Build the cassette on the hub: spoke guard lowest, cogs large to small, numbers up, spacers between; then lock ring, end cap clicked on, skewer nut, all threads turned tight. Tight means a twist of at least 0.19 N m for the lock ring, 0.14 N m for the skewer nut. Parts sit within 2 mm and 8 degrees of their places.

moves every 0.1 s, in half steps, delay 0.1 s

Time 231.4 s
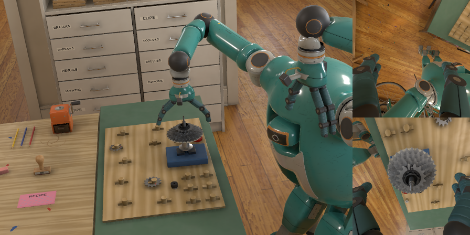C528 R491730677501600500400501506126t500407631i512596633m488596633e515665747 L568654535500600500458500591126t500575645i512426647m488426647e635629528

hold
hold
R500494500t500500499
R500486500t500504503i500495503m500495503
R500476500t500512510i500487509m500486509
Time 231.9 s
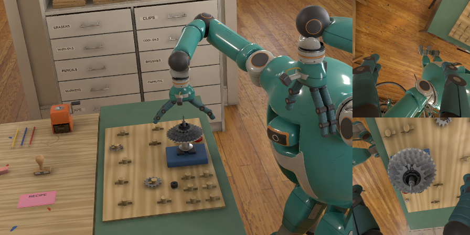C528 R491730677501600500400501506126t500398626i512602629m488603628e515665747 L568654535500600500458500591126t500575645i512426647m488426647e635629528

R498470498t500512510i500487508
R493466492500498500500t500512510i500488508m500488508
R489466485500496500500t500512509i500491506m500490507
R481470475500494500500t500512508i500487508m500487508
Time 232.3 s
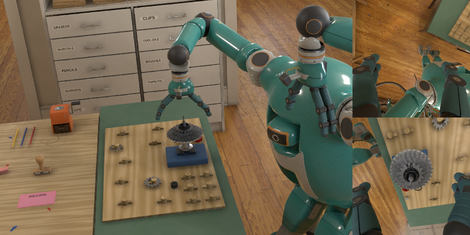C528 R491723676500600500400500506126t500410636i512589637m488589637e515665747 L568654535500600500458500591126t500575645i512426647m488426647e635629528

R473476464500492500500t500513507i500487507m500487507e458510467
R465488454502492500500t500512504i500487505m500487505
R460496449502492502500t500509502i500489503m500489503
R458510446500492502500i500489501m500489501
